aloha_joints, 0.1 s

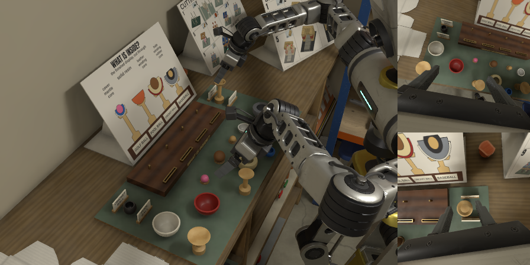R joints 124 95 -129 115 -112 69 46, 405 -470 123, 39 -16 -91, -37 -93 0, 53. L joints 108 35 -101 121 75 -63 -120, 437 34 211, 45 -29 -85, -53 -85 0, 110. Torso joints 453. Base. Camera 576 841 992, -6 -76 -65, -100 7 0
[1.889, 0.605, -1.765, 2.113, 1.303, -1.108, -2.086, 1.00, 2.160, 1.663, -2.244, 2.002, -1.962, 1.198, 0.806, 0.48, 0.453, 0.000, 0.000, 0.000]

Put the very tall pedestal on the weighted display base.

[1.895, 0.595, -1.759, 2.115, 1.310, -1.116, -2.077, 0.64, 2.147, 1.659, -2.254, 2.002, -1.973, 1.178, 0.817, 0.48, 0.453, 0.000, 0.000, 0.000]
